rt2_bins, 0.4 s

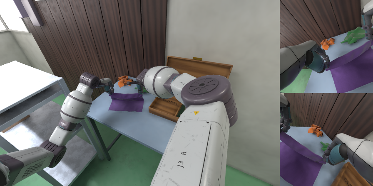R 887 238 961, 7 14 -99, 83 54 14, 0, tips 19 50 154, 30 61 154, 8 61 155. L 774 437 961, 16 -2 -99, -90 -41 -14, 0, tips 24 -54 151, 32 -70 155, 6 -63 152. Base. Camera 239 -205 1554, 65 45 -61, 52 -85 -8

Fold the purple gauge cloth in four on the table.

0 111 116 120 124 132 113 255 128 128 128 128 128 128 128 128 128 116 120 117 129 134 122 255 128 128 128 128 128 128 128 128 128 128 128 128
